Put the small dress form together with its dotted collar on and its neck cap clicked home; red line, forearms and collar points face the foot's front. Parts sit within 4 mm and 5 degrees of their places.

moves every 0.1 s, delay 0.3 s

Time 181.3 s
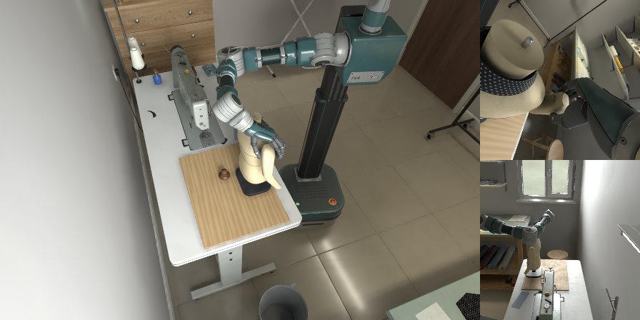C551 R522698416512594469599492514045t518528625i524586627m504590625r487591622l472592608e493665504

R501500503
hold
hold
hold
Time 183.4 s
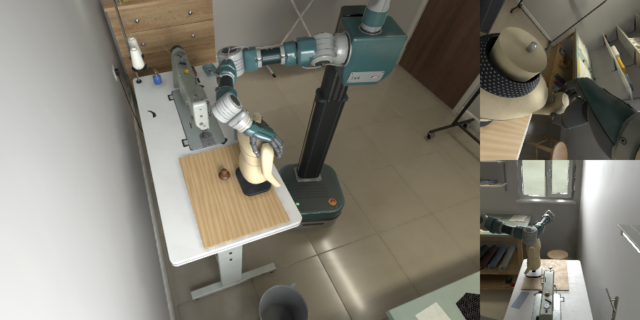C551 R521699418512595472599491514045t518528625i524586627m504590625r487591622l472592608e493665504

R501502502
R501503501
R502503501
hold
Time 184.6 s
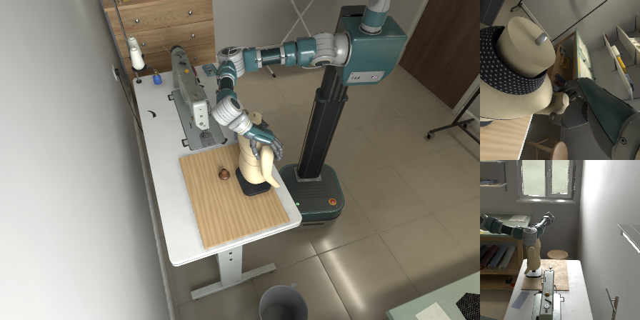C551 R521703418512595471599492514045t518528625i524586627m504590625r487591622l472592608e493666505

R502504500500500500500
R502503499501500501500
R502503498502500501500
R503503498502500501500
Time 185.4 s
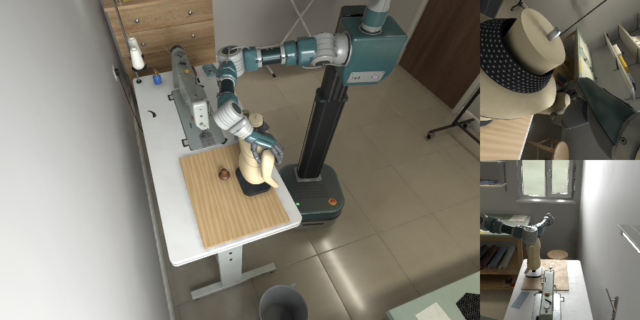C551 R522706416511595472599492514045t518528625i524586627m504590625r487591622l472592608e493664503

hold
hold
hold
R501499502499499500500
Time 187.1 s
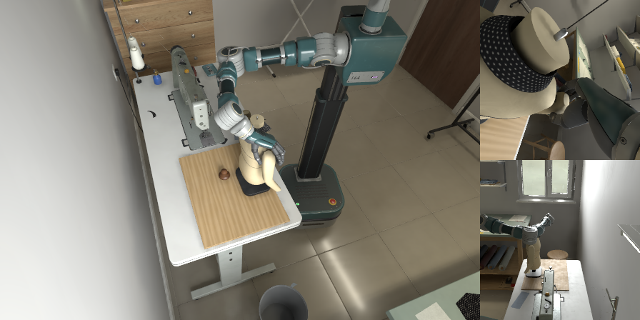C551 R523706415512594468599492514045t519528625i524586627m504590625r487591622l472592608e493665504

R501500502501500501500
hold
hold
hold
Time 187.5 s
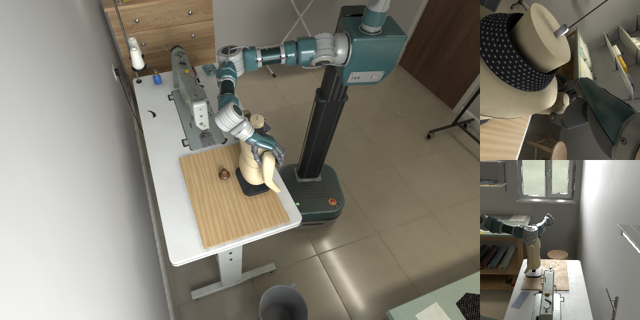C551 R523707415512595470599492514045t519528625i524586627m504590625r487591622l472592608e493664503

Rt501505499
Rt501502500i500498500
Rt500499500i500501500
Rm500501500r500501500l500501500
Rt500499500i500502500m500502500r500502500l500502499
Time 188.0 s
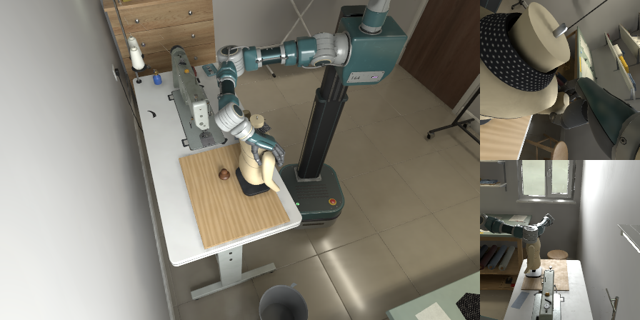C551 R523707415511595471599493514045t519528625i524586627m504590625r487591622l472592608e492664503

Rt500498500i500502500m500503500r500503500l500503499
R501498501t500497500i500503500m500504500r500504500l500503499
R501494502t498486500i499511500m500509500r500509500l500507497
R500489503t497480499i498509500l500504498
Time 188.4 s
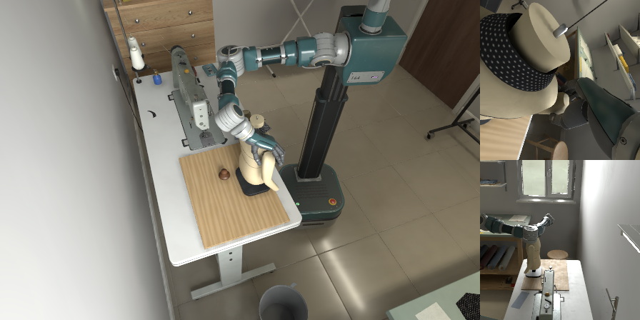C551 R523707415511595470599493514048t519526625i525587627m504591625r487591622l472594608e492664503

R500482505t497482499i497507499m500504500r500503500l500501500
R500476506i498501499m500499500r500498500l500497501
R499471506i499499499m500496500r500496500l500496502
R496468504500501500500i499498499m500495500r500496500l500497501e499493499
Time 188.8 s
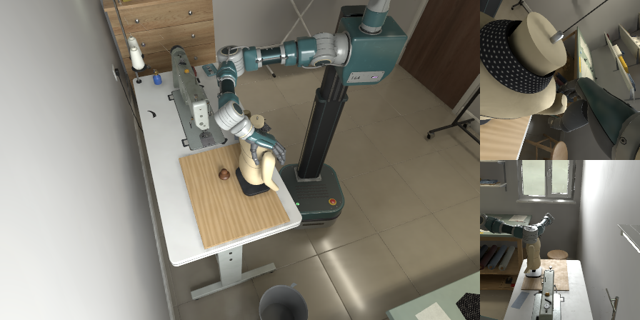C551 R523705416511595470599493514069t517514625i524598627m504599625r487600622l472598606e493664503

R481473502500506499500i499497500m500495500r500496500l500499500e500499502
R464482500499513498500i500497500m500496500r500496500e501507506
R454493501499517498500i500496500m500496500r500496500l500499501
R452503504500518498500i500496500m500497500r500496500
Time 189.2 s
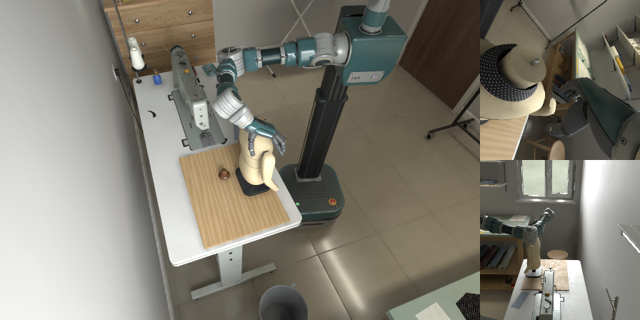C551 R521693417511595470599493514078t515504625i522597626m504596625r487597622l472593608e492664503

R454512507501518499500i500497500r500498500
R457520511501518500500
R462526518502517504500l500501500e505521518
R467530524502516507500e507522524
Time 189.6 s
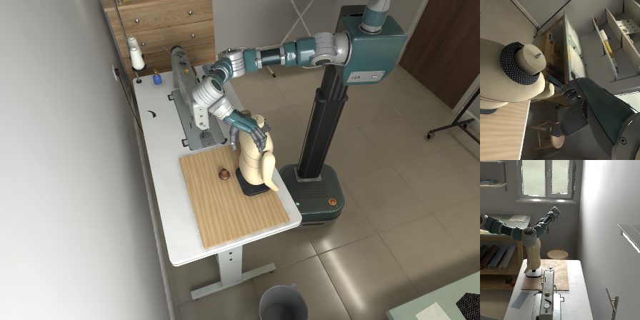C551 R504690417508594467599489492073t515504625i521592626m504591625r487592622l472592608e493669506

R472531528502514511500e509523527
R475531531502512514500e511522529
R479532533503510515500e512520530
R483535534503509513500e514519531
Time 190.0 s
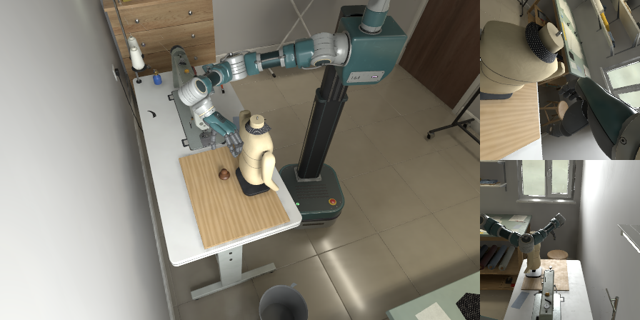C551 R486700424496595469594494468072t515504625i521591626m504591625r487591622l472592608e495678514

R490540531503509507500e515519528
R497545526503508502500e516519523
R503548520503508497500e515518517
R508549516502508493500e514517512
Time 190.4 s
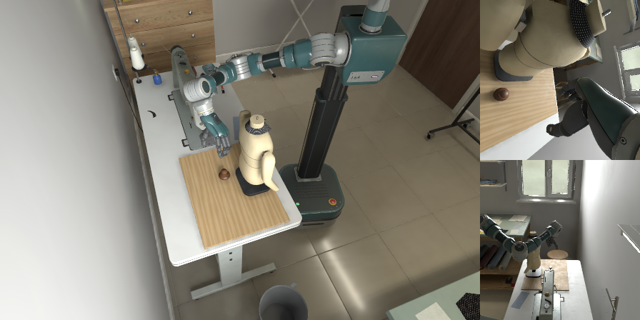C551 R476714438473593475588513454072t515504625i521591626m504591625r487591622l472592608e501687527

R512549512502508490500
R515548510502508489500
R516542507502507489500
R515534504501505491500
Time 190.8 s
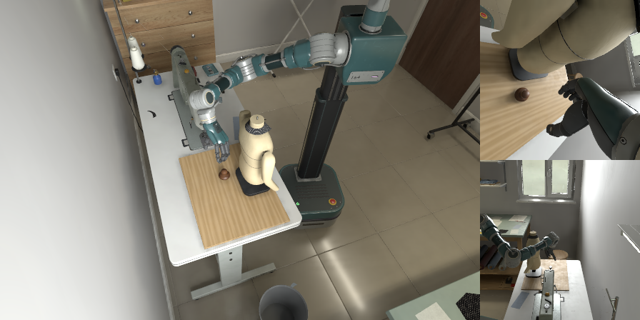C551 R476734447473595482582512444072t515504625i521591626m504591625r487591622l472592608e507695536

R511522502501503494500
R507511501500502497500
R503504501
hold
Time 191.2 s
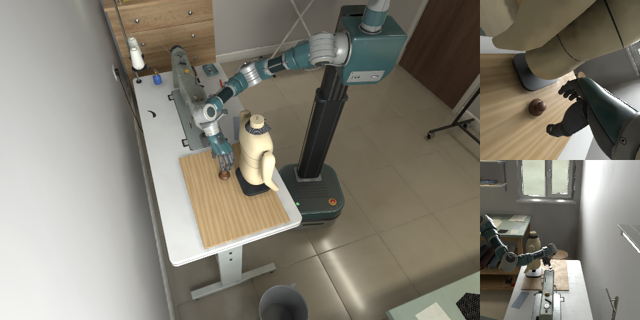C551 R482753451487598487577502436072t515504625i521591626m504591625r487591622l472592608e513702537

hold
hold
hold
hold
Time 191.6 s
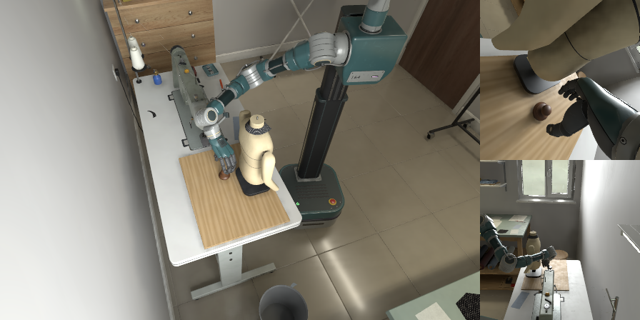C551 R484756451489599487576500435072t515504625i521591626m504591625r487591622l472592608e514703537

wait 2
R501506499t500505500i500496500m500494500r500494500l500494501
R501513499t500510500i500490500m500489500r500489500l500489501
R501517500501500499500t500511500i500489500m500488500r500488500l500489500
R501517500t500510500i500489500m500490500r500494500l500493499
R501516500500500500500t500503500i500495500m500495500r500495500l500500499
R501516499t500502500i500496500m500497500r500496500l500499500
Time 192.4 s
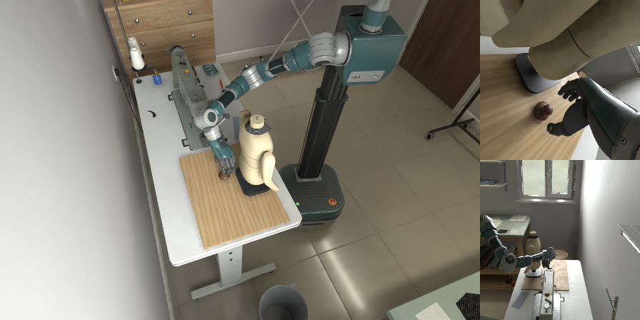C551 R484758451489599487576500435062t515508625i521586626m504585625r487585622l473585610e514704536

R501515499
R500513500t500511498i500493499m500497499
R500507500t500502500i500498500m500499500
Ri500501500m500501500
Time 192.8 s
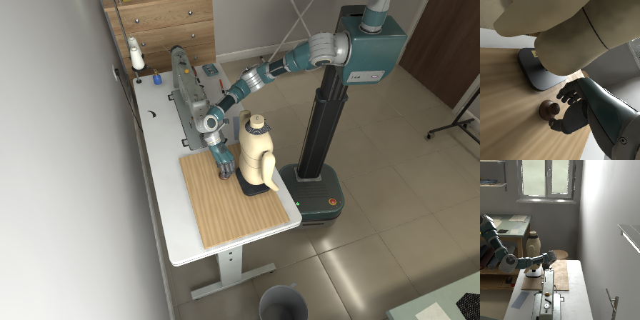C551 R484766451490599488576500435045t515516625i521576626m504576625r487577622l473579609e515706534

hold
Rm500501500
Rt500503500i500496500m500497500r500497500l500498500
R501500500t500509500i500490500m500491500r500491500l500492500
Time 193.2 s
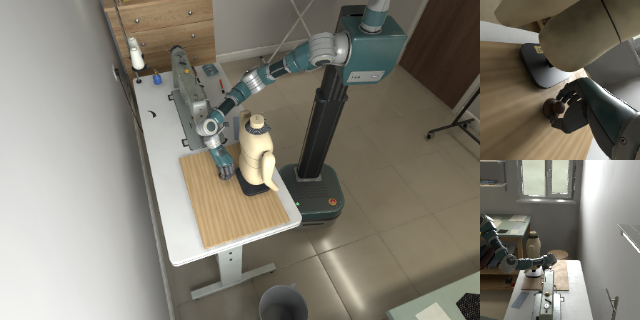C551 R483769450490599488576500435038t515520624i521573626m504574625r487575622l473578609e516708533

Rt500512500i500487500m500488500r500488500l500489500
Rt500512500i500487500m500488500r500488500l500489500
Ri500496500m500493500r500494500l500489500
Rt500508497i499495497m500501499r500496500l500495500
